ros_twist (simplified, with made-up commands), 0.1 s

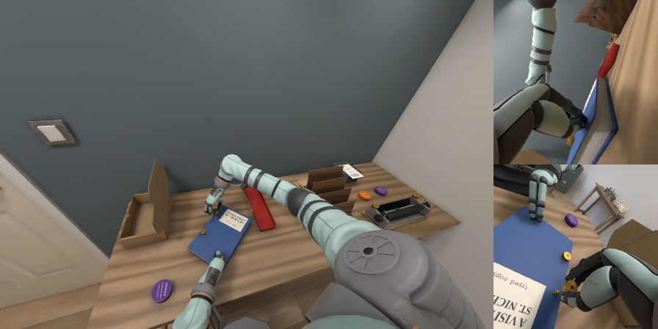R 505 -218 79, 0 0 -100, -14 99 0, 14, tips 13 24 104, 20 50 105, 5 51 105. L 353 -143 40, 63 -29 -72, -33 73 -59, 0, tips 10 -39 103, 18 -41 105, 3 -42 106. Base. Camera 108 -53 645, 62 -49 -61, -59 -81 5

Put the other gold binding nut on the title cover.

right_twist: {linear: {x: 0.000, y: 0.000, z: 0.000}, angular: {x: 0.00, y: 0.00, z: 0.00}}
right_gripper: {position: 0.000}
right_thumb: {thumb_x: 0.000, thumb_y: 0.000, thumb_z: 0.000}
right_index: {index_x: 0.000, index_y: 0.000, index_z: 0.000}
right_middle: {middle_x: 0.000, middle_y: 0.000, middle_z: 0.000}
left_twist: {linear: {x: 0.000, y: 0.000, z: 0.000}, angular: {x: 0.00, y: 0.00, z: 0.00}}
left_gripper: {position: 0.000}
left_thumb: {thumb_x: 0.000, thumb_y: 0.000, thumb_z: 0.000}
left_index: {index_x: 0.000, index_y: 0.000, index_z: 0.000}
left_middle: {middle_x: 0.000, middle_y: 0.000, middle_z: 0.000}
cmd_vel: {linear: {x: 0.000, y: 0.000}, angular: {z: 0.00}}
